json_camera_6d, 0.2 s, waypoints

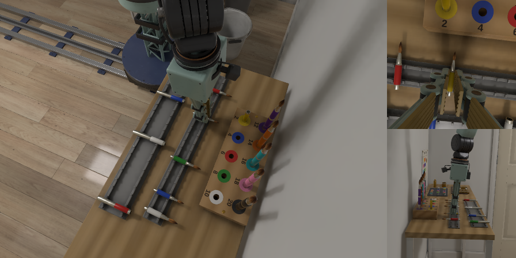R 29 -44 657, 9 43 90, -41 84 -36, 9. Camera 1427, -1 -39 -92
{"arm": {"position": [0.029, -0.044, 0.657], "rotation": [0.907, 0.338, -0.252, -0.412, 0.839, -0.357], "gripper": 0.009}}

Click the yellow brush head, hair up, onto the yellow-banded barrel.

{"arm": {"position": [0.029, -0.046, 0.652], "rotation": [0.907, 0.335, -0.256, -0.411, 0.840, -0.354], "gripper": 0.000}}
